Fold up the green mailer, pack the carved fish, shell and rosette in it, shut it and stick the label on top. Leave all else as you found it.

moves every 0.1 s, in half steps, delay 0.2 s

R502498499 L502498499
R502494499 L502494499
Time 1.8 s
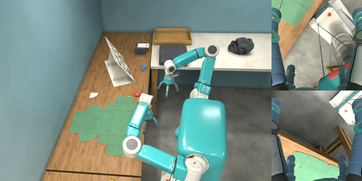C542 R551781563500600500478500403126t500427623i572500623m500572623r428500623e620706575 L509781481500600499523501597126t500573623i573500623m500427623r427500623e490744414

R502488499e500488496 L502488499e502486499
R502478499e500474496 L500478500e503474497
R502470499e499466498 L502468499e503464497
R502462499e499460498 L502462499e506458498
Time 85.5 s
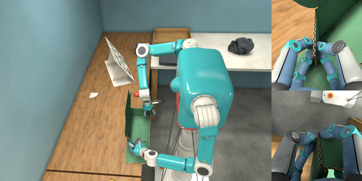C542 R517812530518598501438513423017t500493621i517500618m500524620r489500616e507710582 L486809464441535572544439566000t500505621i509500622m500492622r493500622e583771404

R498496496492502501500t500525478i468500475m500468478r528500476
R496496495492502501500t500523480i471500477m500474482r525500478
R493496494494502500500t500521482m500473482
R493494494496502500500i473500479
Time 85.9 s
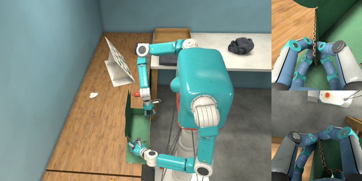C542 R518812531517598496437508423007t500497619i512500618m500517618r492500616e508710586 L486809463441535572544439566000t500505621i509500622m500492622r493500622e583771404

hold
hold
Rt500520483i473499478r525499477
hold
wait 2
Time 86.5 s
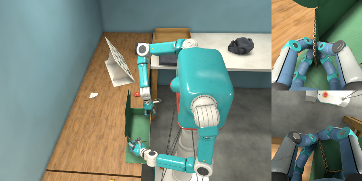C542 R518811531517598495437507423007t500497619i512500618m500517619r492500616e508710586 L486809463441535572544439566000t500505621i509500622m500492622r493500622e583771404

Ri473499478m499473481r525499476
Rt500520484i473499478m499473482r525499476
Ri473498478m499473482r525499476
Ri473498478m499473482r525498476
Ri473498478m499473482r525498475
Ri473498478m499473481r523500481
Rt500519484i473498477m499473481
Ri473498477m499473481
R495496493499500498500t500514489i479498485m499480488r517500487
R494496492499496492500t500504498i493499497m500493498r505500497 L503530501493502494500
R494498492501492487500t500499500i501500500m500501500r499500500 L502530499494500492500
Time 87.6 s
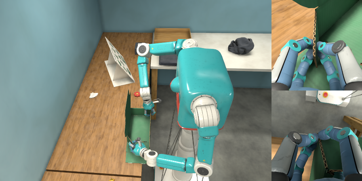C542 R518812531518598495437507423007t500497619i512500618m500517619r492500616e508710586 L486809464441535572544439566000t500505621i509500622m500492622r493500622e583771404

R492498492502488484500t500498500i502500500m500502500r498500500 L500528500494500490500
R494500492502488484500m500502500r499500500 L499528498494500490500
R494502492503490486500t500500499 L499528498
R492506492502494488500
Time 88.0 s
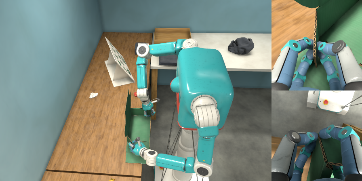C542 R518812530528596499445515418013t500493620i516500619m500519619r490500617e508711583 L486809463442538572541437566000t500505621i509500621m500492622r493500622e583771404

R493510494501496493500
R495512493503498497500e497506482
R494514492503498497500t500501499i498500499
R494514492505498496500i498500498r501500499
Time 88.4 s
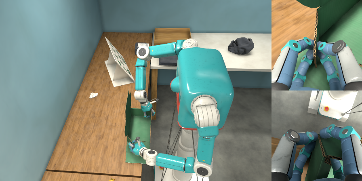C542 R518813530533594502448520417013t500493620i516500619m500520619r490500617e507713581 L486809464442538572541438567000t500505621i509500621m500492622r493500622e582771404

hold
Ri497500498
Rr501500500
R494512492503496492500
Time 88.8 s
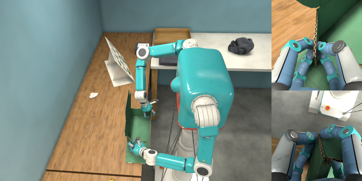C542 R518813530532595502447519417014t500493620i516500618m500520619r490500616e507712580 L486809464442538572541438567000t500505621i509500621m500492622r493500622e582771404

hold
Ri496500499
R496514491t500499501i500500502m500500502r496500504
R496518491t500508495i487500495m500486495r508500497
R497520493t500516488i476500485m500474485r520500487
R497522493t500517488i475500483m500474484r523500484
R497522493t500513490i479500486m500480488r519500487
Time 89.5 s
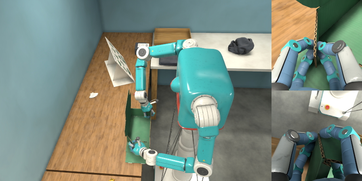C542 R518814530531595501447518417007t500495619i514500619m500515619r490500618e507712581 L486809464442538572541438567000t500505621i509500621m500492622r493500622e582771404

R497522493t500511493i482500489m500483491r516500490 L498530496497500493500
Rt500509494i484500491m500486493r514500492
Rt500508494i485500492m500487493r512500493
Rt500508495i487500493m500488494r511500494
Rt500507496i488500494m500490495r509500495
Rt500506496i489500494
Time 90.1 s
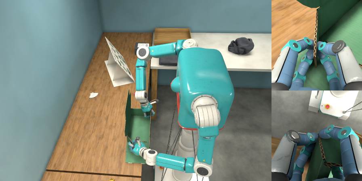C542 R517814530530595501447518417008t500494619i515500620m500516619r490500618e507712581 L486809464442538572541438567000t500505621i509500621m500492622r493500622e582771404

R497524493t500504497i492500496m500493497r506500497
Rt500501499i497500499m500498499r502500499
Rt500499500i501500500m500501500r499500500
Rt500498500i502500500m500502500r498500500
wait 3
Rr499500500
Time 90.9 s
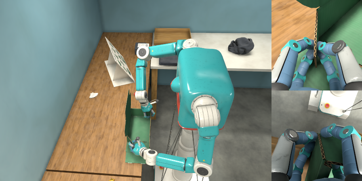C542 R517814530529596501446517417013t500492619i518500620m500518619r489500618e507712581 L486809464442538572541438567000t500505621i509500621m500492622r493500622e582771404

Ri499500499
hold
Ri498500499
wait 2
Rt500497500i501500500m500503501r497500501
R500524494509494485500m500504501
R500524494512494486500i502500500m500504501r497500501
R500526494514494486500m500505501
R501526493514494486500r501500500
